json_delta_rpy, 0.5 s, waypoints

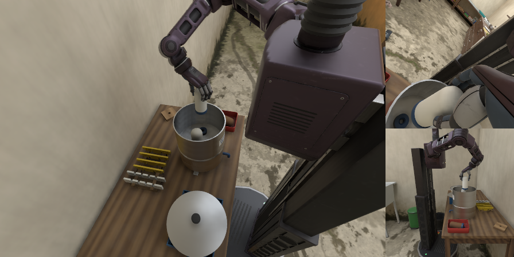R 346 -125 352, 0 4 -100, -99 -12 0, 41, tips 13 14 105, 18 68 106, 4 68 106, -10 61 102, -23 62 91. Base. Camera 70 342 810, 37 -52 -77, -87 -49 -8

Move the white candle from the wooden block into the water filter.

{"arm": {"position": {"x": -0.2, "y": 1.7, "z": -83.7}, "rotation": {"roll": -1.8, "pitch": -0.3, "yaw": 55.8}, "grip": 0.33, "thumb": {"thumb_x": 1.1, "thumb_y": 22.0, "thumb_z": -5.0}, "index": {"index_x": -0.8, "index_y": -13.0, "index_z": -2.0}, "middle": {"middle_x": -0.2, "middle_y": -10.8, "middle_z": -2.2}, "ring": {"ring_x": 0.1, "ring_y": -0.3, "ring_z": -0.1}, "little": {"little_x": 0.0, "little_y": 0.3, "little_z": 0.0}}, "base": {"forward": 0.1, "left": 0.0, "turn_left": 0.0}}
